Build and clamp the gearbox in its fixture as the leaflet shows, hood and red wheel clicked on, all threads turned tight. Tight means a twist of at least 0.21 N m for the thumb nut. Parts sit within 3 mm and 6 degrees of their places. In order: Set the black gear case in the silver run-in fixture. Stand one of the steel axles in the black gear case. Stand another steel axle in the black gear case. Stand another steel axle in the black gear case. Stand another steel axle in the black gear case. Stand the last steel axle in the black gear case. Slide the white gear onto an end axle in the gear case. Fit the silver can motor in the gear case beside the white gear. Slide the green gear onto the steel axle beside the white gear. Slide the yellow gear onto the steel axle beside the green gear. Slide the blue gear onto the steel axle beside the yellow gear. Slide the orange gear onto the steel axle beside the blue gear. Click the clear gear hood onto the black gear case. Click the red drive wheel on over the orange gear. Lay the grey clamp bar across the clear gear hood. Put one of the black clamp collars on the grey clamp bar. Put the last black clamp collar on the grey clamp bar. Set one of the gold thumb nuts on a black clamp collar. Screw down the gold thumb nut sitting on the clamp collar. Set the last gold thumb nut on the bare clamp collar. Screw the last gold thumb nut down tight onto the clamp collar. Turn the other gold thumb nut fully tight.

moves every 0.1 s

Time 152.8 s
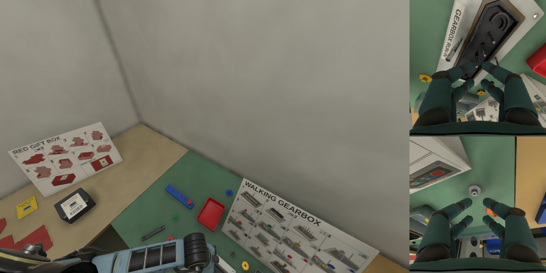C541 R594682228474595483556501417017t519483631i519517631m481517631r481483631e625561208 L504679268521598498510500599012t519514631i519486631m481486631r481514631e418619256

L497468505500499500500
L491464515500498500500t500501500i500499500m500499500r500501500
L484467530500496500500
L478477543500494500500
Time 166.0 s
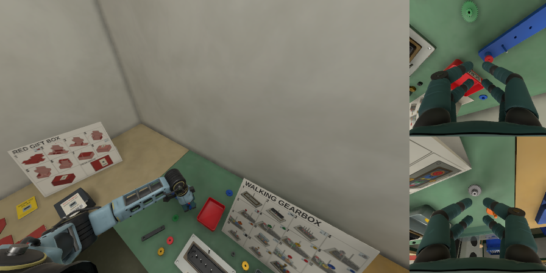C541 R595682228474595483556501417017t519483631i519517631m481517631r481483631e625561207 L481673326519598505470501595014t519515631i519485631m481485631r481515631e412609275

L479505539502488500500
L486503524501492500500
L492502513
hold
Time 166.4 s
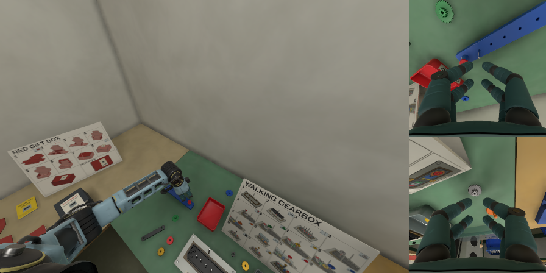C541 R595682228474595483556501417017t519483631i519517631m481517631r481483631e625561207 L475675337519598508459501591014t519515631i519485631m481485631r481515631e413608277

L499500501501499500500
hold
hold
hold
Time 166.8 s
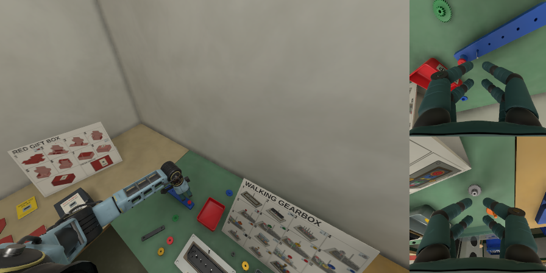C541 R595682228474595483556501417017t519483631i519517631m481517631r481483631e625561207 L475675337519598508459500591014t519515631i519485631m481485631r481515631e413608277

L499500499
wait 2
L499504498
L499509498
L499514498
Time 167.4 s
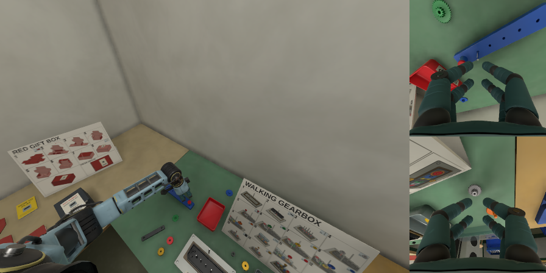C541 R595682228474595483556501417017t519483631i519517631m481517631r481483631e625561207 L475676337519598508459500591014t519515631i519485631m481485631r481515631e413609277

L499517499
L499517499
L499514499
L499509499
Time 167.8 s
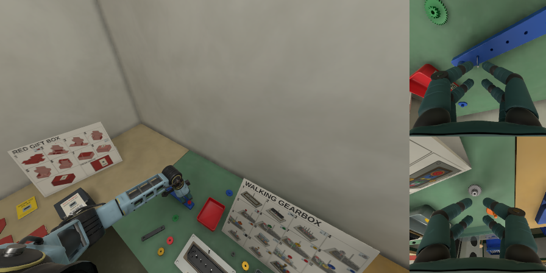C541 R595682228474595483556501417017t519483631i519517631m481517631r481483631e625561207 L475682337519598508459500591014t519515631i519485631m481485631r481515631e415610277

hold
hold
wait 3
L500499499t500496500i500505500m500505500r500495500
hold
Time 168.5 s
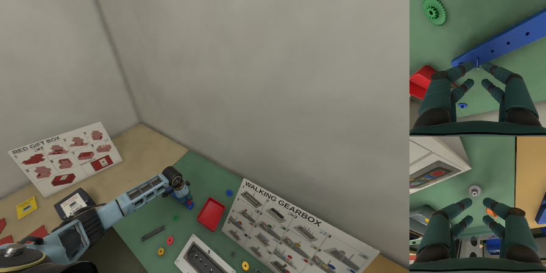C541 R595682228474595483556501417017t519483631i519517631m481517631r481483631e625561207 L475683337519598509459500591013t519515631i519485631m481485631r481515631e415610277

Lt500496500m500505500r500495500
L500500500t500496500i500505500m500505500r500495500
Lt500496500i500505500m500505500r500495500
Lt500496500i500505500m500505500r500495500
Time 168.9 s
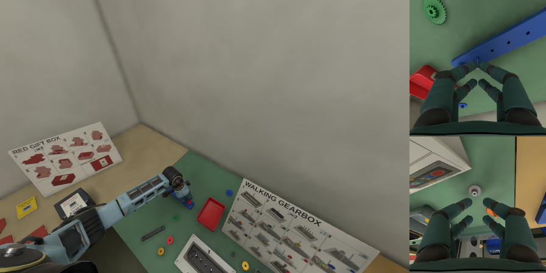C541 R595682228474595483556501417017t519483631i519517631m481517631r481483631e625561207 L475683337519598509459500591002t519509631i519491631m481492631r481508631e416610277

Lt500499499i500502499m500502499r500499499
Lt500497498i500506497m500505497r500495497
hold
Lt500496499m500505498r500494498
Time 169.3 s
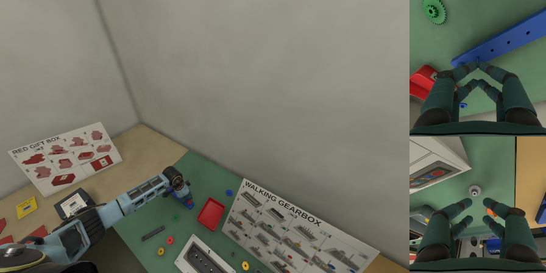C541 R595682228474595483556501417017t519483631i519517631m481517631r481483631e625561207 L475683337519598509459500591000t519509630i519492631m481494630r481507630e416610277

hold
hold
L499492499
L499484498
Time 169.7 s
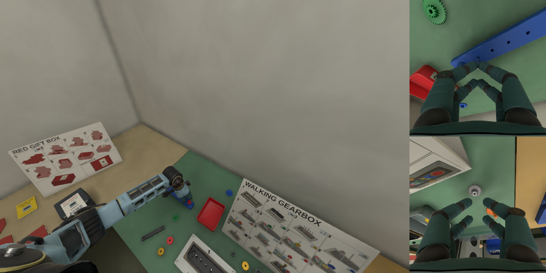C541 R595682228474595483556501417017t519483631i519517631m481517631r481483631e625561207 L475683337519598509459500591000t519508631i519492631m481494631r481506631e415610277

L501471495500502500500
L505462489500505500500
L512459476500510500500
L520462463500516500500
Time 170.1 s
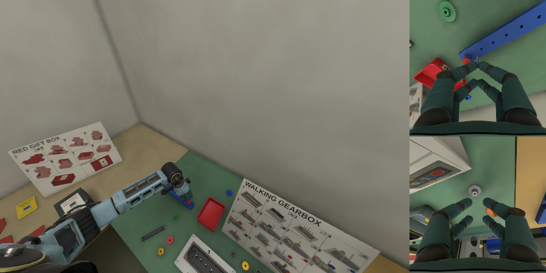C541 R595682228474595483556501417017t519483631i519517631m481517631r481483631e625561207 L477672334519598508463500593000t519508631i519492631m481494631r481506631e412608277

L526471450500522500500
L530480443499525500500
L532487438499527500500
L533491435499528500500
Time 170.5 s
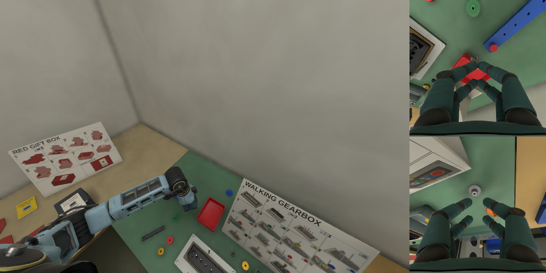C541 R595682228474595483556501417017t519483631i519517631m481517631r481483631e625561207 L486664317520598504487499599000t519508631i519492631m481494631r481506631e410608275

L534493434499528500500
L534493434499528499500
L533493434499528499500
L533492434499529500500
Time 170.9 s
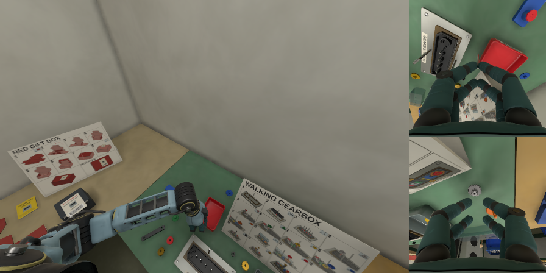C541 R595682228474595483556501417017t519483631i519517631m481517631r481483631e625561207 L496662299520598498514499599000t519508631i519492631m481494631r481506631e413611274

L532492434499529500500
L532493435499528500500
L531496436499527500500
L529502439499526500500
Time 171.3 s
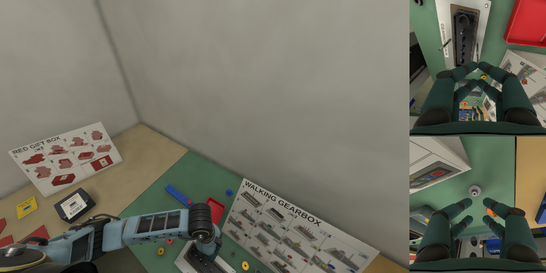C541 R595682228474595483556501417017t519483631i519517631m481517631r481483631e625561208 L506660278518598491545500589000t519508631i519492631m481494631r481506631e422615274

L525513448500523499500
L519523457500519499500
L512527472500512499500
L506525484499507499500
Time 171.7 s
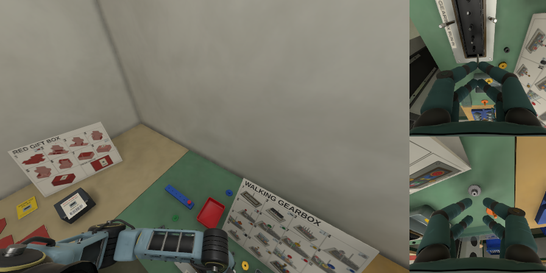C541 R594682228474595483556501417017t519483631i519517631m481517631r481483631e625561208 L515666260515598487567500575000t519508631i519492631m481494631r481506631e430618272

L502517493
hold
L499503499500500500500
hold
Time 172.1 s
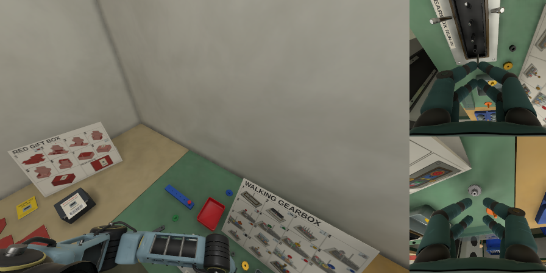C541 R594682228474595483556501417017t519483631i519517631m481517631r481483631e625561208 L516670258515598485569500573000t519508631i519492631m481494631r481506631e431618271

hold
hold
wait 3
L498501499
L496502499500500499500
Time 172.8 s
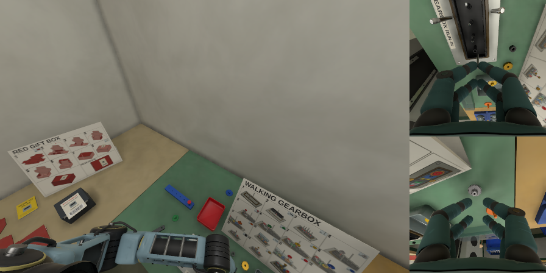C541 R594682228474595483556501417017t519483631i519517631m481517631r481483631e625561208 L516670258515598486568500573000t519508631i519492631m481494631r481506631e431618271

L495504498e494501495
L494504498
L495505498500500499500
L496505498
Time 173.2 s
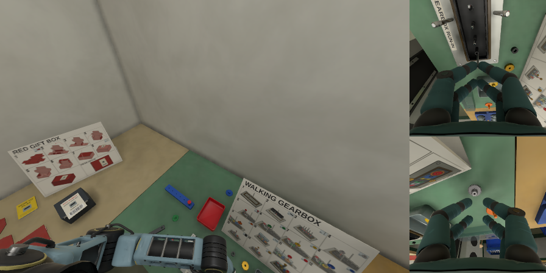C541 R594682228474595483556501417017t519483631i519517631m481517631r481483631e625561208 L514672258516598486569500573000t519508631i519492631m481494631r481506631e429618270

L497505498500500499500
L498504498
L499504498
L500504498
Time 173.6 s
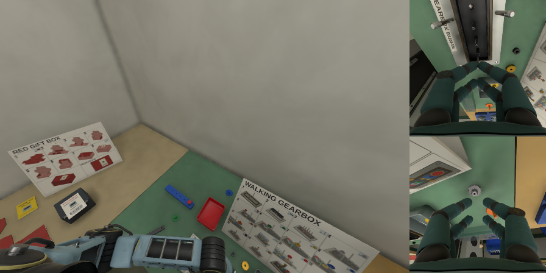C541 R594682228474595483556501417017t519483631i519517631m481517631r481483631e625561208 L514673258517598485569499573000t519508631i519492631m481494631r481506631e428618269

L500504498
L500505499
L499505499
L499506500
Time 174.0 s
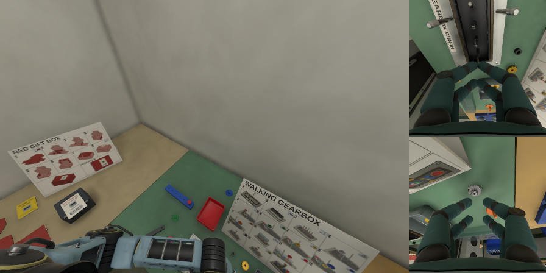C541 R594682228474595483556501417017t519483631i519517631m481517631r481483631e625561208 L514675257516598485569499573000t519508631i519492631m481494631r481506631e429619269

L499506500
L499506500
L499506500
L499507500
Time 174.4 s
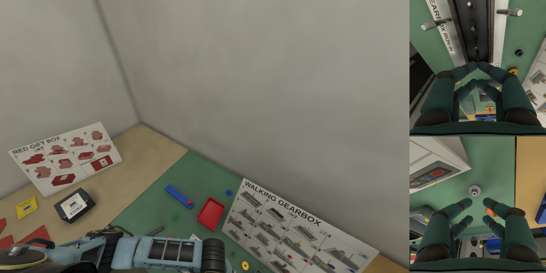C541 R594682228474595483556501417017t519483631i519517631m481517631r481483631e625561208 L514677257516598485569499573000t519508631i519492631m481494631r481506631e429619269

L499507500
L499507499
L498507499
L498507499
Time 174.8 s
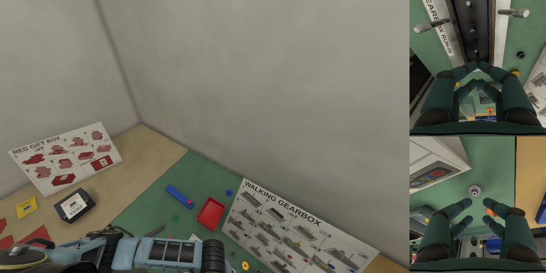C541 R594682228474595483556501417017t519483631i519517631m481517631r481483631e625561208 L514679258517598485569499573000t519508631i519492631m481494631r481506631e429619268

L499506499
hold
hold
L499500500
hold
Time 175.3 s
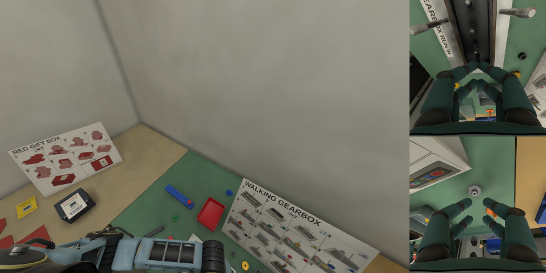C541 R594682228474595483556501417017t519483631i519517631m481517631r481483631e625561208 L514681257517598485569499573000t519508631i519492631m481494631r481506631e429619268

hold
hold
R497504500 Li500504499m500504499r500497499
R496508501 Lt500499500i500501500m500501500r500499500
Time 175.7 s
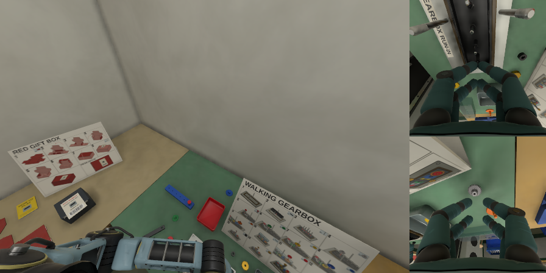C541 R594682228474595483556501417017t519483631i519517631m481517631r481483631e625561208 L514680258517598485569499573000t519508631i519492631m481493631r481506631e429619268

R495514501499500500500 Lt500501500i500499500m500499500r500501500
R495518502 L499498499t500504500i500497500m500497500r500503500
R495518501 L499493499t500505500i500495500m500495500r500505500
R497515501500500499500 L499487499t500505500i500495500m500494500r500506500
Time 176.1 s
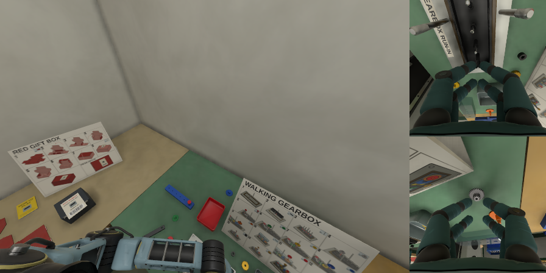C541 R593687228474595482556500417017t519483631i519517631m481517631r481483631e625566213 L514680258517598485569499573004t519511631i519490631m481492631r481508631e429619268

R498509500 L498477500t500503500r500505500
L495471502t500504500i500495500m500494500r500506500
L483469510t500509500i500491500m500490500r500510500
L469472518m500491500r500509500
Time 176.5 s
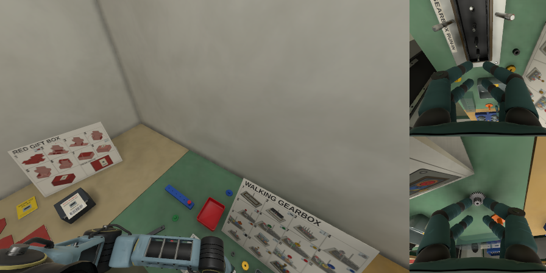C541 R593690229474595482556500417017t519483631i519517631m481517631r481483631e625567215 L513672259517598486568499573019t519518631i519483631m481483631r481517631e427618270

L455480526
Ri500501500 L447486531
L443491534
L442493535
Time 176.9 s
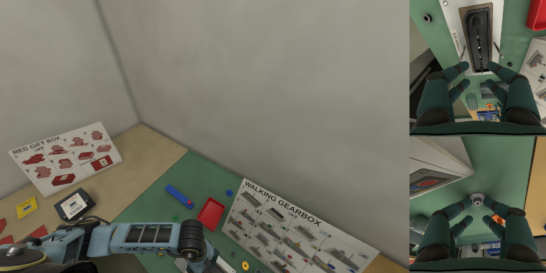C541 R593690229474595482556499417018t519483631i519517631m481517631r481483631e625567215 L500666266517597486568499573029t519523631i519477631m481477631r481523631e412611273

L442494535
L442494535
L442494535
L442493535
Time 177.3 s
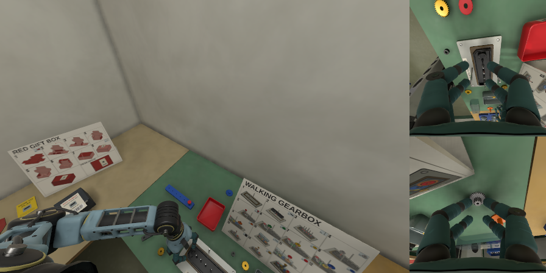C541 R593690229474595482556500417018t519483631i519517631m481517631r481483631e625567215 L479664280517597485569499573029t519523631i519477631m481477631r481523631e396598273

L445493533
L450494530500500500500
L461496524
L472497517
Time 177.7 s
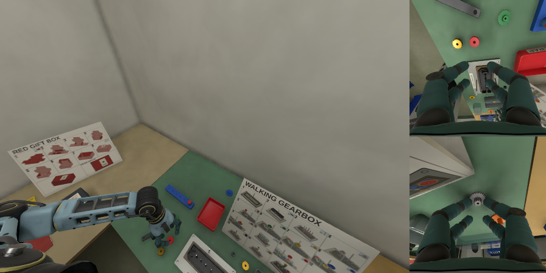C541 R593690229475595482556499417018t519483631i519517631m481517631r481483631e626567215 L463662290517597485569499573029t519523631i519477631m481477631r481523631e386585271

L484498509
hold
hold
hold
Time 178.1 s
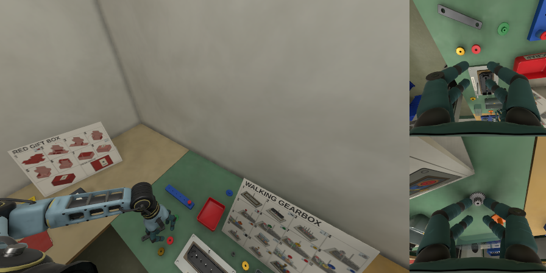C541 R593690229475595482556499417018t519483631i519517631m481517631r481483631e626567215 L459662292517597485569499573029t519523631i519477631m481477631r481523631e384582270

hold
hold
hold
R499500499
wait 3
Rt500505500i500495500m500495500r500505500
Ri500499500
Rt500505500m500495500r500505500
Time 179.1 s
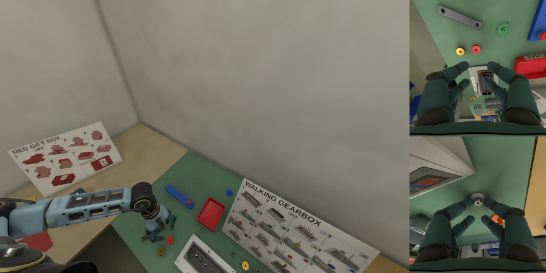C541 R593690229475595482556499417014t519486631i519516632m481514631r481486631e626567215 L459662292517597485569499573029t519523631i519477631m481477631r481523631e385582270

Rt500505500m500495500r500505500
Rt500505500m500495500r500505500
Rt500505500m500495500r500505500
Rt500499500m500495500r500505500
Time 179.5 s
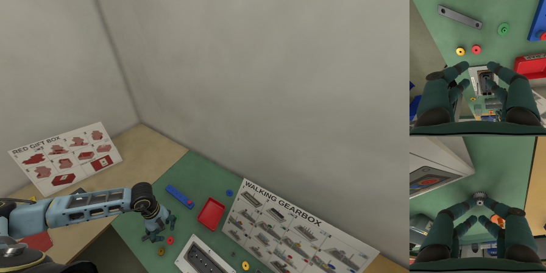C541 R593690229475595482556499417010t518491631i519517631m481509631r481491631e626567215 L459662292517597485569499573029t519523631i519477631m481477631r481523631e385582270

Rt500501499i500496499m500498499r500502499
Rt500504498i500491497m500494497r500506497
Rt500508496i500487495m500490494r500510494
Rt500509496i500487495m500489494r500511494
hold
Ri500486495
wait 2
R498494500
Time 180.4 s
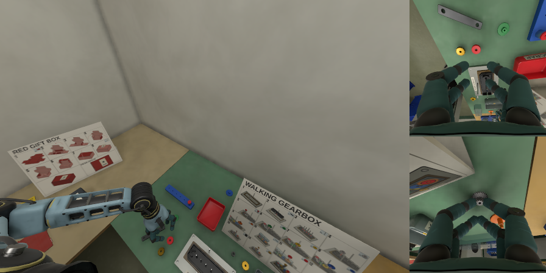C541 R593690229475595482556499417009t518491631i519516631m481506630r481494630e626567215 L459662292517597485569499573029t519523631i519477631m481477631r481523631e385582270

R495488502
R483481508500502500500t500507497i500488496m500492496r500508496
R469479516500504500500t500505498i500493497m500496498r500504498
R456479523500506500500t500504499i500494498m500497499r500503499
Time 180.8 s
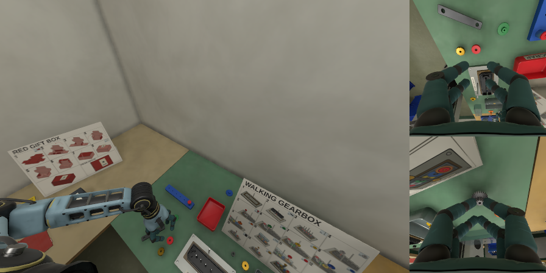C541 R589685231474595483555499416009t518491631i519516631m481506630r481494630e626565213 L459662292517597485569499573029t519523631i519477631m481477631r481523631e384582270

R447480528500507500500
R443480530500508500500
R441481532500508500500
R440481531500509501500
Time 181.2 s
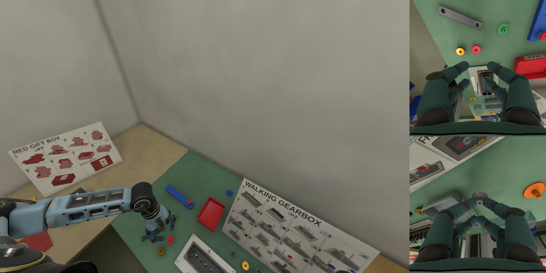C541 R571679241474595484548499412009t518491631i519516631m481506630r481493630e626569218 L459662292517597485569499573029t519523631i519477631m481477631r481523631e385582270

R440481532501508501500
R440481532501508501500
R441480531501508500500e487524542
R440480531500509500500
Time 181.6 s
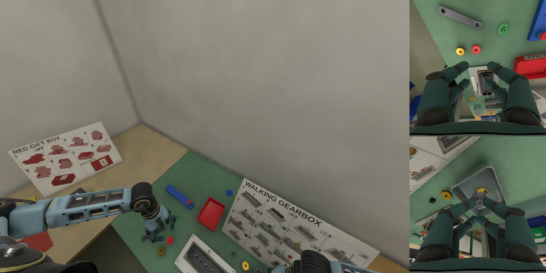C541 R552673252472595487540499408009t518491631i519516631m481506630r481493630e623577230 L459662292517597485569499573029t519523631i519477631m481477631r481523631e385582270

R441481531500509500500
R441481531500508501500t500505497i500492497m500494497r500506497
R441481532501508501500t500504498i500493498m500496498r500505498
R441480532501508501500i500494498r500504498
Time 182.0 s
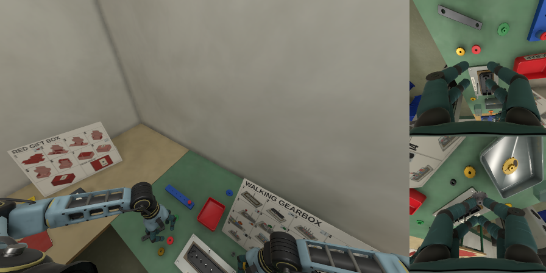C541 R533667262471595490531499405009t518491631i519516631m481506630r481494630e616585245 L459662292517597485569499573029t519523631i519477631m481477631r481523631e385582270

R441480532501508500500e461519546
R440480531500508500500e457516545
R441481531500508500500e455513542
R444482529500508501500t500505499i500493498m500495498r500505498e455511536
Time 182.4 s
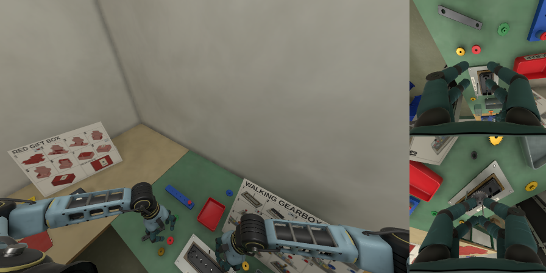C541 R514661273471595492522499402009t518491631i519516631m481506630r481494630e602591260 L459662292517597485569499573029t519523631i519477631m481477631r481523631e385582270

R449483526501507501500t500506498i500491497m500494497r500506497
R460486521501506501500i500490497m500492497r500508497
R472490515t500507497i500488496m500491496r500509496
R485494508501503500500t500508496i500487495m500490495r500510495
